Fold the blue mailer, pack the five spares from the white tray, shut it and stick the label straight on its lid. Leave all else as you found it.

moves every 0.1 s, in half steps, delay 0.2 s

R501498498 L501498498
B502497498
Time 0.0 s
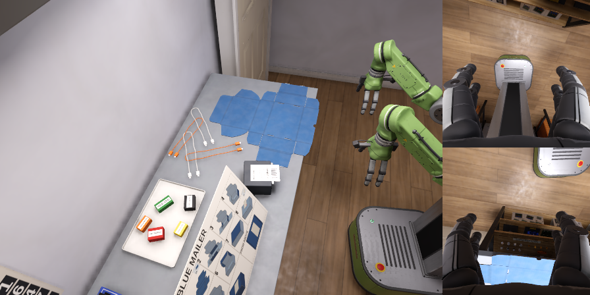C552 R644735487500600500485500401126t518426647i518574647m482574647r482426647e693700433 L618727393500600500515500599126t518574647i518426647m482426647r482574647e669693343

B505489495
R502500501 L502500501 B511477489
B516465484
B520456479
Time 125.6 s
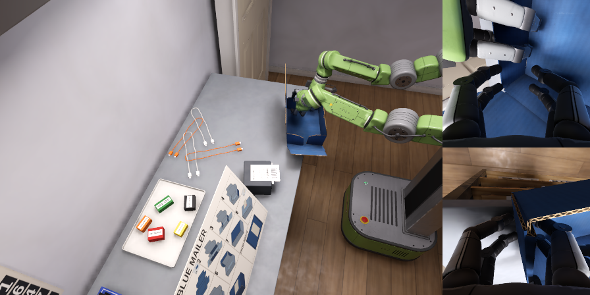C552 R586755503474596487478481404015t518488643i518519644m482522645r482496644e676707493 L570742495489575565488564424048t518532647i518469646m482468647r482531647e642698415

hold
hold
Li500516498
hold
hold
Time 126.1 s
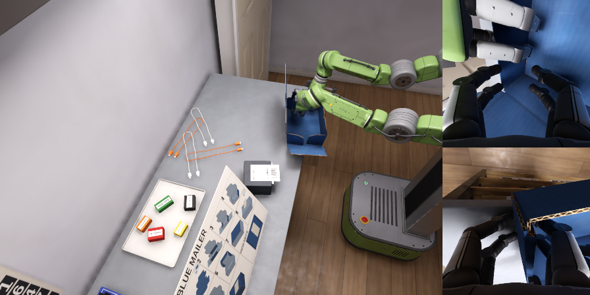C552 R586755503474596487478481404015t518488643i518519644m482522645r482496644e676707493 L570742495489575565488564424048t518532647i518468646m482468647r482531647e642698415

hold
Li500516499
hold
hold
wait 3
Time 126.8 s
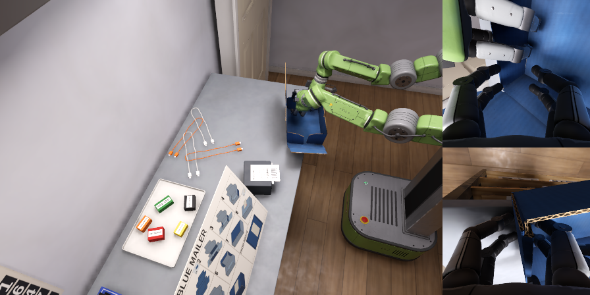C552 R586755503474596487478481404015t519488643i518519644m482522645r482496644e676707493 L570742495489575565488564424050t518532647i518466647m482468647r482531647e642698415

Li500518497
hold
hold
Li500518497
Li500518497
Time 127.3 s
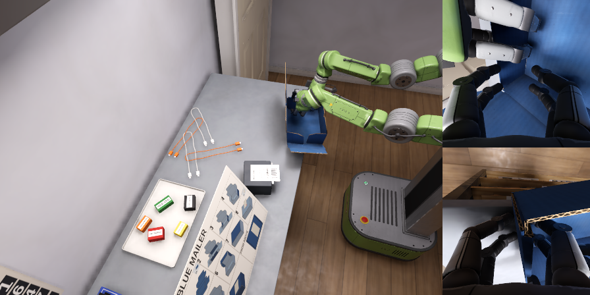C552 R586755503474596487478481404015t519488643i518519644m482522645r482496644e676707493 L570742495489575565488564424049t518532647i518467647m482468647r482531647e642698415

hold
Li500518497
hold
hold
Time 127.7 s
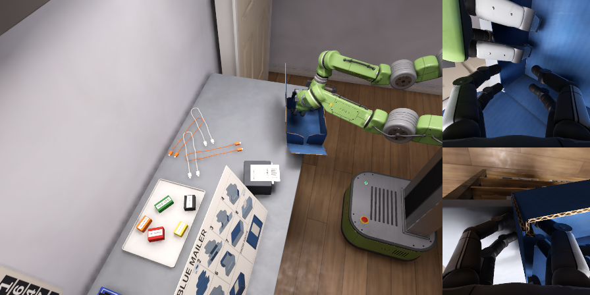C552 R586755503474596487478481404015t519488643i518519644m482522645r482496644e676707493 L570742495489575565488564424049t518532647i518468646m482468647r482531647e642698415

hold
hold
hold
hold
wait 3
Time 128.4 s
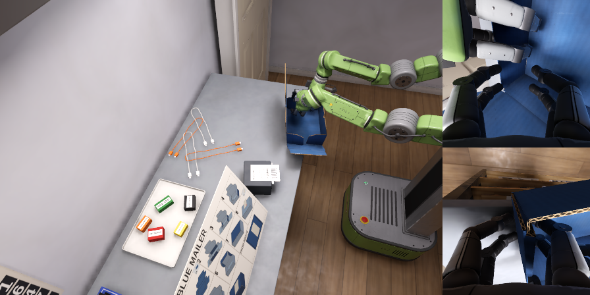C552 R586755503474596487478481404015t519488643i518519644m482522645r482496644e676707493 L570742495489575565488564424048t518532647i518468646m482468647r482531647e642698415

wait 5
Li500517498
hold
hold
hold
Li500518498
hold
hold
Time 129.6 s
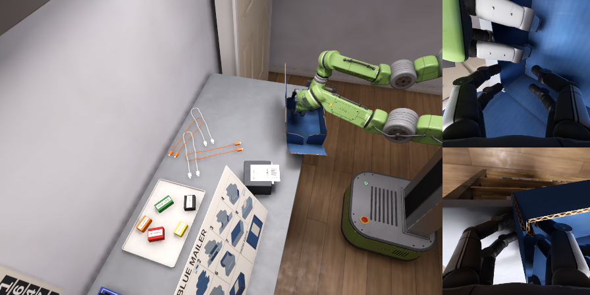C552 R586755503474596487478481404015t519488643i518519644m482522645r482496644e676707493 L570742495489575565488564424049t518532647i518468646m482468647r482531647e642698415

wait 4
Li500519497
hold
hold
hold
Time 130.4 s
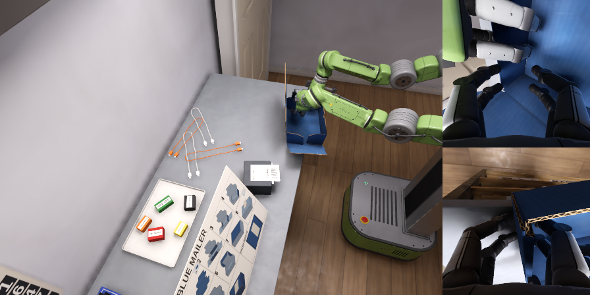C552 R586755503474596487478481404015t519488643i518519644m482522645r482496644e676707493 L570742495489575565488564424049t518532647i518467647m482468647r482531647e642698415

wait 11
Li500519497
Li500519496
hold
hold
Li500518497
